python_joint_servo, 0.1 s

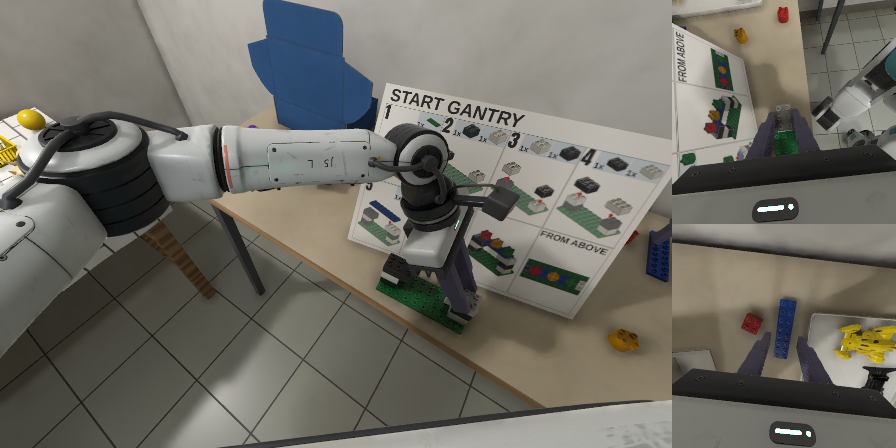R joints 75 81 -82 57 91 -84 19, 381 -683 848, 0 0 -100, -69 -73 0, 48. L joints 84 -9 -96 76 -70 61 -49, 316 -229 868, -32 -42 -85, -80 60 0, 30. Torso joints 329. Base. Head -6 52. Camera 145 -7 1292, 62 -6 -78, -10 -100 0
right.servo_j([1.314, 1.410, -1.423, 0.995, 1.593, -1.464, 0.336])
right.gripper.move(0.048)
left.servo_j([1.473, -0.151, -1.673, 1.324, -1.229, 1.069, -0.863])
left.gripper.move(0.030)
torso.move(0.329)
base.move(0.000, 0.000, 0.000)
head.move(-0.100, 0.901)

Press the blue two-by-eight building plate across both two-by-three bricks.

right.servo_j([1.297, 1.383, -1.426, 0.950, 1.601, -1.445, 0.316])
left.servo_j([1.473, -0.155, -1.675, 1.320, -1.231, 1.071, -0.863])
left.gripper.move(0.016)
